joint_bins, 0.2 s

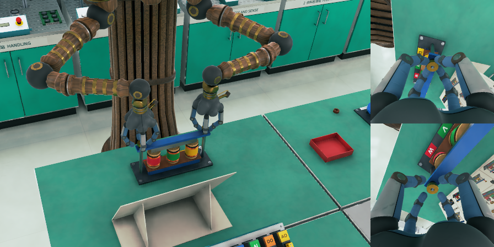R joints 47 81 -89 113 82 -94 69, 623 -179 199, 0 0 -100, 100 -6 0, 51, tips 0 -35 179, 35 0 179, 0 35 179, -35 1 178. L joints 43 86 -93 117 -95 88 139, 594 125 197, 0 -1 -100, 43 90 -1, 24, tips 0 22 178, 21 -3 176, -4 -22 178, -23 4 178. Torso joints 331. Base. Camera 1941 -467 1478, -71 26 -65, 30 95 6

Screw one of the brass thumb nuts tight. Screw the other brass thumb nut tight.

128 128 128 128 128 128 128 67 128 128 128 128 128 128 128 128 128 128 128 128 128 128 128 128 128 128 128 12 128 128 128 128 129 128 128 128 128 128 128 127 128 128 128 128
